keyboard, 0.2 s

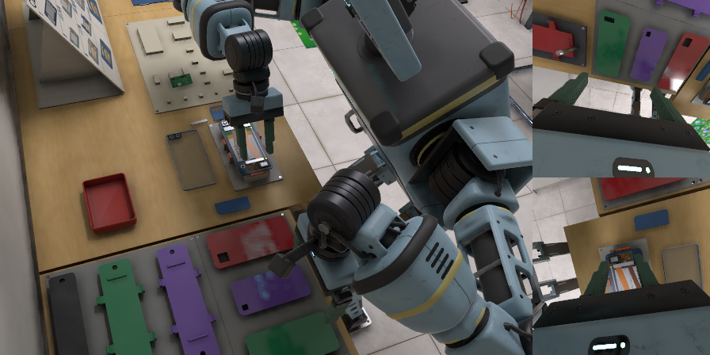R 56 800 695, 15 91 -38, -93 0 -36, 46. L 144 715 360, 0 100 0, -36 0 93, 110. Base. Camera 867, 7 79 61, 100 -9 0

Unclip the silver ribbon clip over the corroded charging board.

R> f12 w1
